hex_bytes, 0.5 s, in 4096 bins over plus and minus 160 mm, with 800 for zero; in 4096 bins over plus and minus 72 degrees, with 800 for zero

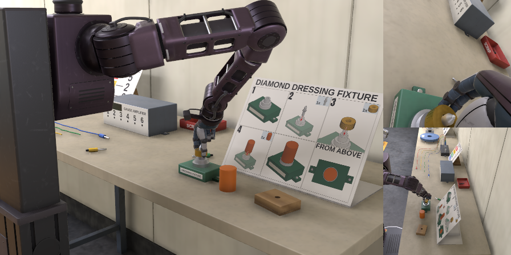R 29 399 1269, 0 100 0, -24 0 97, 30, tips 12 18 105, 20 60 105, 6 60 106, -8 34 51, -17 33 46. Base. Camera 1322, 0 25 97, 100 0 0

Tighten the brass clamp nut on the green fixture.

7F87F98087FF7F6D9ED2980981B7ED8007F07F77F77F37F180280B7EA7F28187DD800800800
